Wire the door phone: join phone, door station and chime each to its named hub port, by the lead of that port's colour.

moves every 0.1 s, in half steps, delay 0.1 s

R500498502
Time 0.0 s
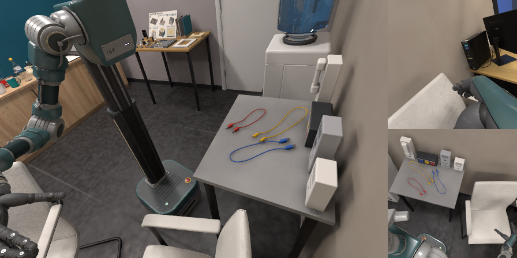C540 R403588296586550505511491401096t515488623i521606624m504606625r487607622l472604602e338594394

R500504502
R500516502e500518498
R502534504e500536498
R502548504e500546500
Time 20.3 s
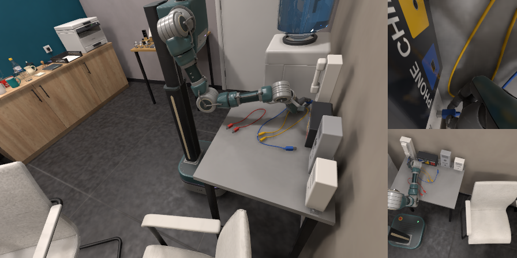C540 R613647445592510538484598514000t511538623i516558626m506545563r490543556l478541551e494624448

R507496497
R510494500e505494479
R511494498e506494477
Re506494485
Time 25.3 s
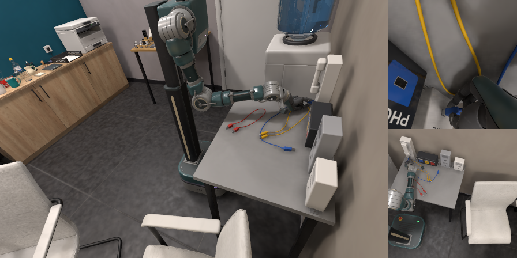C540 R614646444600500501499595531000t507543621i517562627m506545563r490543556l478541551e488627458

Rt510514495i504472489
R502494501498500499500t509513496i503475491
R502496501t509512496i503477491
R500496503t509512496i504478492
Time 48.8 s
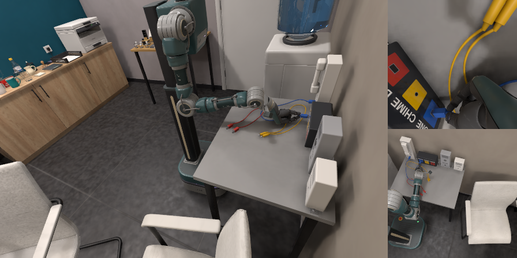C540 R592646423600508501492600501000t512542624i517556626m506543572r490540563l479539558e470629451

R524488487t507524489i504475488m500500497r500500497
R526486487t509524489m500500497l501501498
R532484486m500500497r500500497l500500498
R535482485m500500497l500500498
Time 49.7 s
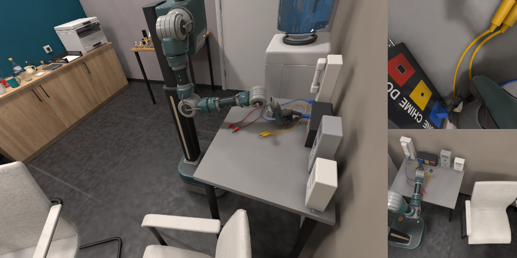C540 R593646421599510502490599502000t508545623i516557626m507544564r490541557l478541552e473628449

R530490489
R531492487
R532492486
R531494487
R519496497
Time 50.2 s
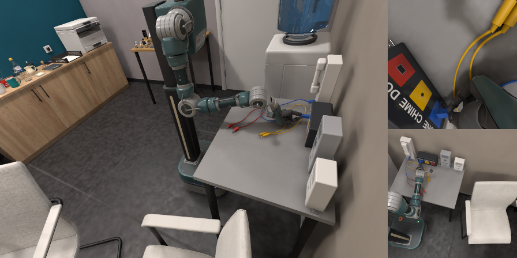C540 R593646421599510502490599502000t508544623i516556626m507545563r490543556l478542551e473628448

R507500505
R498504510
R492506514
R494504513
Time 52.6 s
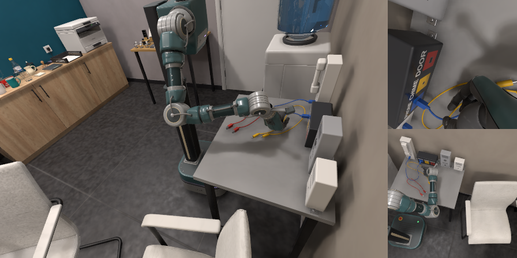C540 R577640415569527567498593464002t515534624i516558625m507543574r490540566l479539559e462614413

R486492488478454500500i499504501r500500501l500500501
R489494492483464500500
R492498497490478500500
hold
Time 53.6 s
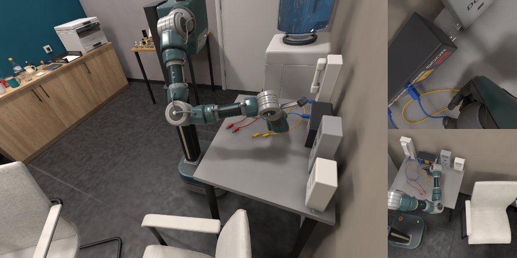C540 R573639412544538581512587452008t515531625i515564627m507544574r490540566l478539560e467607404

Rt501463498i500536496
Rt501472496
Ri501511497
Ri501503499
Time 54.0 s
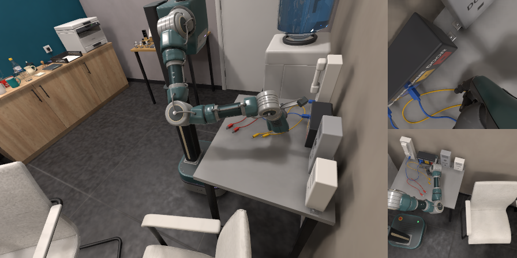C540 R573639412544538581512587452068t515491624i514604624m507544574r490540566l478539560e467607404

Ri501501500
hold
hold
R497496493494490498500t500501500i500498500
R495494487488476496500t500507502i500493502
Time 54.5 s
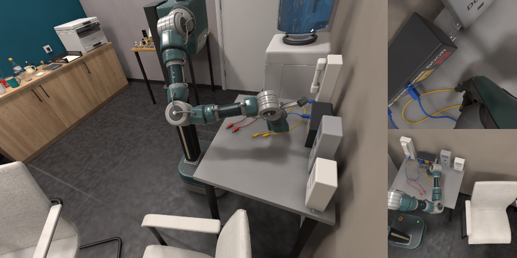C540 R573639412542539582514586452071t515488623i515605624m507544574r490540566l478539560e467607403

R490492483481462496500t500512501i500489501
R488496486476454496500t500514500i500485497
R485498487473450493500t500511497i500488494
R484498489474450492500t500509491i500489486
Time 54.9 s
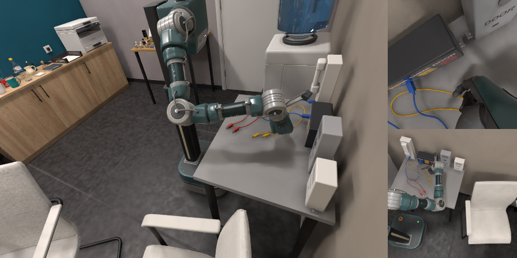C540 R570639409521549584530579446049t516502624i515589623m507544574r490540566l478539560e470603400

R484500491474450492500t500511484i501489486
R483502493474450489500t500509486i501490490
R483502493475450487500t500510491i501490496
R482502495475450487500t501511496i501490499
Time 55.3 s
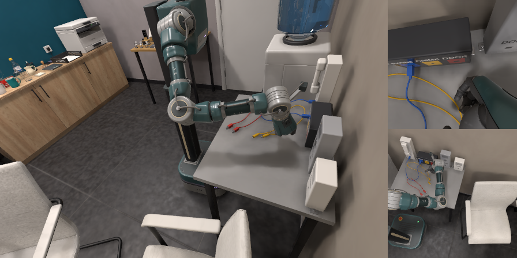C540 R566640406495564576554566448029t516515608i516575608m507544574r490540566l478539560e472599396

R482504495474450484500t501510499i501488500
R483506496474452482500t501509500i501493500
R483506496475452480500t501506500i501495500
R482506497477452481500t501505500i501497500
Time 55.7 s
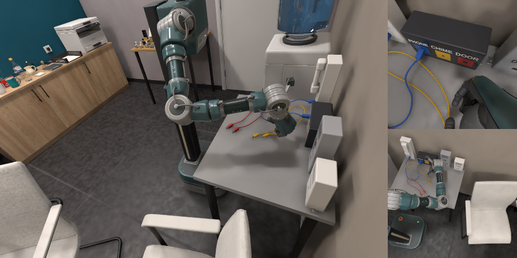C540 R562641404479579558578550461011t517528607i518563608m507544574r490540566l478539560e470596394

R483508500478452480500t500501500
R483510500478454475500t500501498i501493497m500499498r500500498l501500498
R483510503479454473500t500501500i500499500m500499500r499500500l501500500
R483508503481454472500t500502499i500499499r499500500
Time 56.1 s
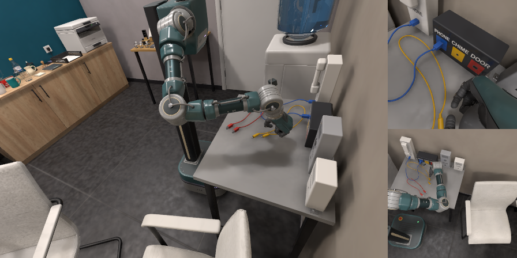C540 R558644402476590536594531484004t518531606i519557606m507544573r490540565l479539559e465594392

R487510505483454471500t500507498i500496498m500500498r500500498l500500499
R488512504485456470500t500501500i499501501m500500501r501500500l500500501
R489512505488460472500t500500501i499503502l500500501
R491508506490466476500l500500501
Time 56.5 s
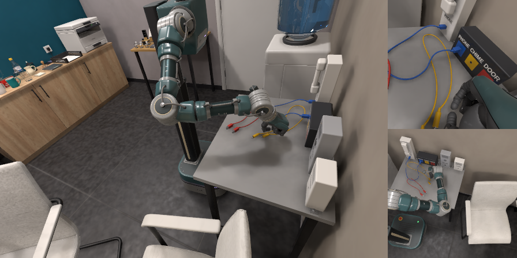C540 R556647402487597518598511514000t518535605i519557607m507543573r490540565l479539559e458592392

R495504507494476481500
R497504505496484488500i500501500
R498502503497492493500
R498500503
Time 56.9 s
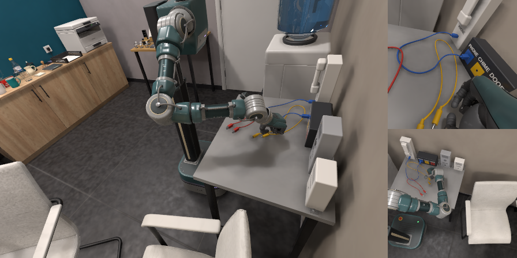C540 R555648402496599513595500530003t518534606i518560608m507543575r491540566l479539560e454592392

hold
hold
R500494503500486500500t500497500i500503500
R499490504500470500500t500493502i499507500
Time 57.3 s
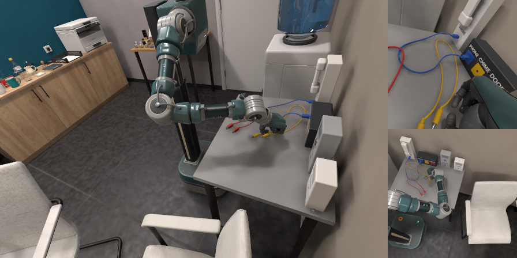C540 R555648402496599512594500533004t517533606i518561608m507543575r491540566l479539560e454592392

R501486506500456500500
R500486507500448500500t500496500
R499486509500444500500
R495488511499444502500
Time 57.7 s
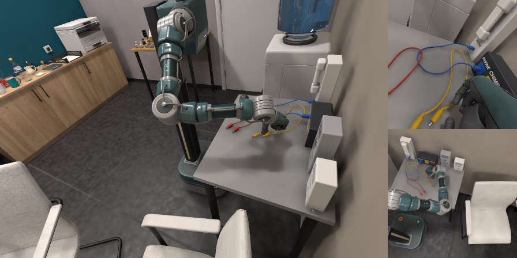C540 R555646403492599511580500560013t517527607i517567608m507543575r491540566l479539560e460592391

R495488511499444502500
R495490511500442500500
R494492513500442500500
R492496514500444500500
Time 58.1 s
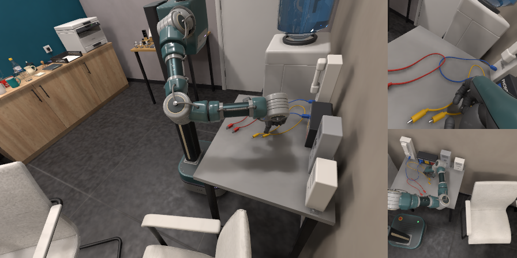C540 R554644405488599506549500587013t518527607i517567608m507543575r491540566l479539560e470592391

R494498513499444502500
R494500513499444502500
R492502511500444500500
R490508510500444500500
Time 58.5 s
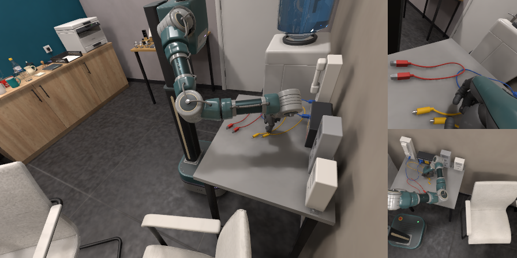C540 R553644407486599501510501599013t518527607i517567608m507543575r491540566l479539560e480593392

R490512508500442500500
R490514508499444502500e540488501
R491514506499450502500e535476492
R492514501500458500500e527472489
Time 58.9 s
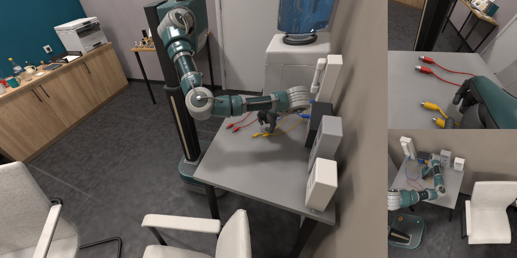C540 R551646408487599495469500595013t518527607i517567608m507543575r491540566l479539560e488592393

R493512500500470500500e519482494
R494508501500480500500
hold
hold
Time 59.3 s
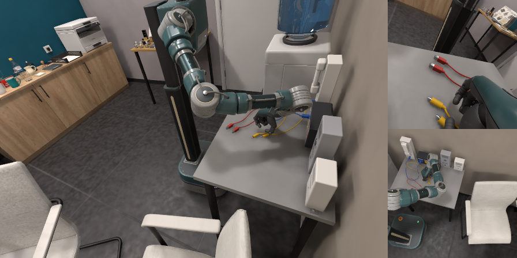C540 R550649408488599493451500587013t518527607i517567608m507543575r491540566l479539560e492588392

hold
R482502502t500502499i500498499m500500499
R466508503t500505498i501496498m500500498r500500498l500500498
R459518503500504500500t500501500i500499500m499500500r499500500l501500500
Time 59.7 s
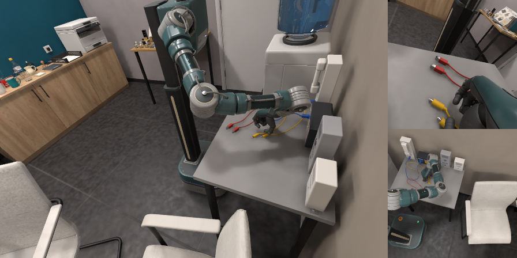C540 R548649407488599493451500587012t518528606i517566607m507543574r491540566l479539560e492588391

R466528503498506499500
R479532502l500500501
R491530503499502502500r500500501
R498522503
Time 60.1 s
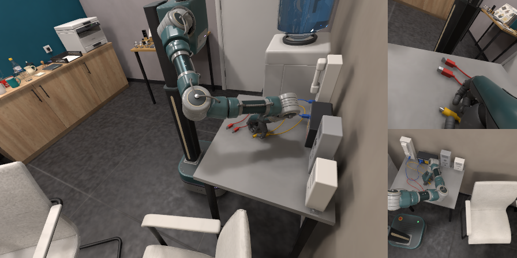C540 R542655408488599492453501588011t517529606i517565608m506543574r490540566l479539560e485589390

R499516502t500502500i500497500
R499508502t500505500i501495500
R498504503
Ri500495500
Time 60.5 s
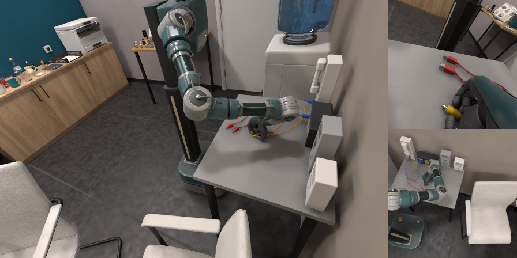C540 R542658407487599492454501589007t518531606i518562608m506543574r490540566l478539560e486590391

Ri500495500
Rt500502500i500495500
Rt500503500i501495500
Rt501503498i501496498m500501500r500500499l501500499
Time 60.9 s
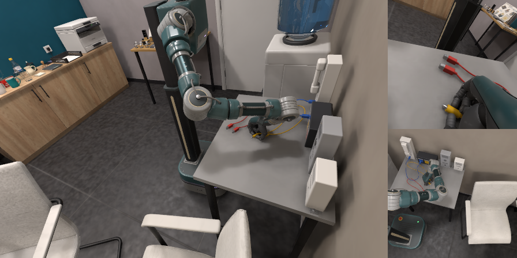C540 R542658408487599492454501589002t518533606i518558608m506543574r490540566l478539560e486590391

R499504502t501512493i502488492m501500498r500500497l501500497
Rt502521487i504481486m501500497
Rt503522487i502481486m500500497r500500497l501500497
R498494503t505523487i500480487m500500497r500500497l501500497
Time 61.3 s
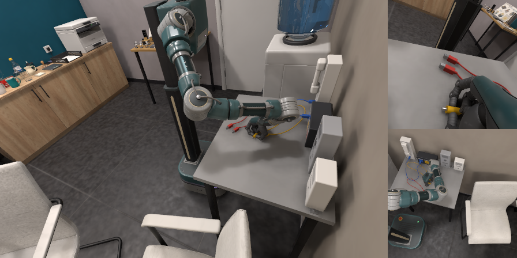C540 R542658407487599492454501589000t516536604i522555606m507543572r490540563l479539557e486591391

R498486503m500500497r500500497
R499474502t505521488i504480487m500500497r500500497l500500498
R500464503t504517490i503483489m500500497r500501497l500500498
R499472502t504513493i503487492m500500497l500501498
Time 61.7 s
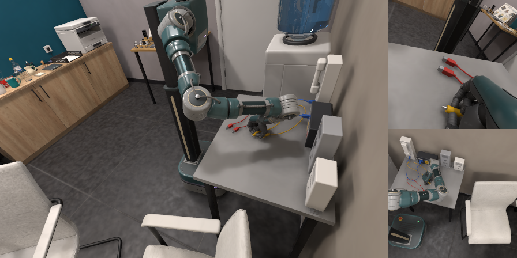C540 R542655408487599492454501589000t516536605i519556607m506543568r490540560l479539554e485590391

R499488502t503510495i502490494m500500497r500501497l500501498
Rm500500497l500501498
Rr500501499
Ri498489493m500501498r500502499l500501499
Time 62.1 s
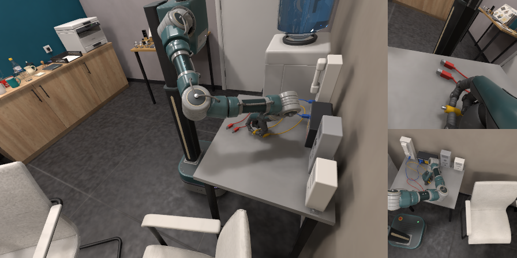C540 R542652407487599492454501589000t517536606i523556608m506543564r490541557l478540551e485589390

hold
hold
hold
Rt505510495i495490493m500501500r499501500l500501500
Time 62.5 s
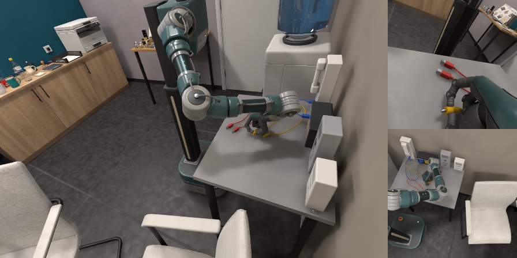C540 R542652408487599492454501589000t516536606i527554607m506544563r490542556l478541551e485589390

R499498502500504500500
R499492504498516499500
R500484507497532498500i502490494
R501478508497548498500
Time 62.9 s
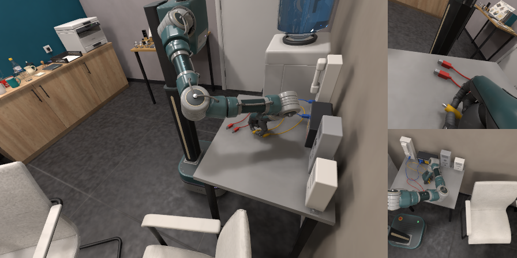C540 R542651408487599493461502592001t520535606i519556608m506545563r490543556l478542551e484589390

R503476509497558498500
R506476512497562498500
R508478513497564498500t501512494i502489493
R510480514497564498500t501513493i503488492e455480488
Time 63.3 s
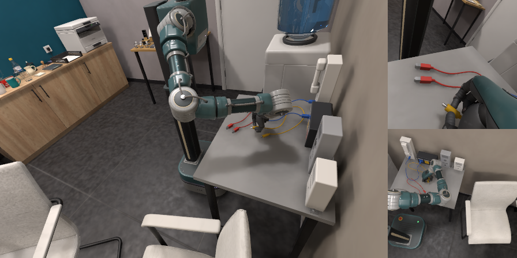C540 R543647410486599496501504600001t520535606i519556608m506545563r490543556l478542551e475587387

R512482514496562499500t501514492i501486490e459478489
R514484515497562500500t503517491i501484488
R516486516497564500500t502516492i503485490
R517486514497564500500t501511495i502489493m500500499r500501499l500500499
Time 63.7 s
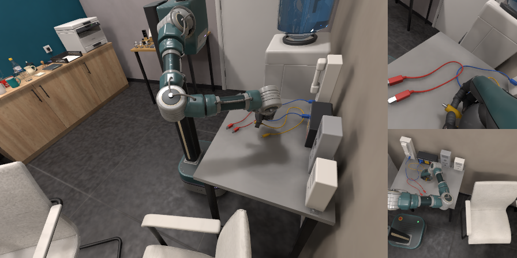C540 R546643412485599500546507589000t520536605i519556607m506545563r490543556l478542551e466583385

R518488513496562502500
R518492513496562502500i501488492l501500500
R520492514496564502500t502510495
R521494512497564500500t503511495m500500501r500499500
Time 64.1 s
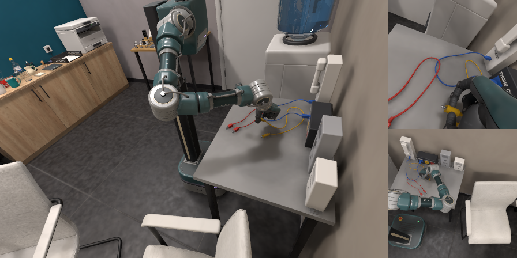C540 R550641415485599504580510559000t519535605i521556608m506545562r490544555l478542550e461580384

R522496510499564502500
R522498510498564503500t501510495i502490494
R523498509498564503500t501512494i502489493
R524500507499564504500
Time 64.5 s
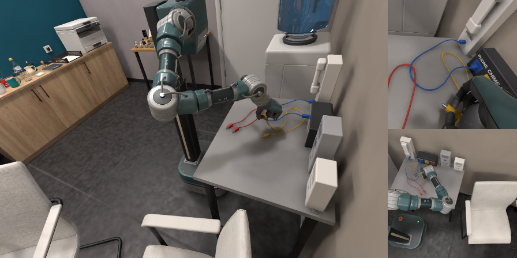C540 R555641416487599509598512518001t520535606i519556608m506545563r490543555l478542550e459581385

R523500506500564503500t501513494i501487492
R525500506500564503500t502511495i497488492
R524504504500564503500t503510495i498489492
R525506503499564504500t503512495i500488492
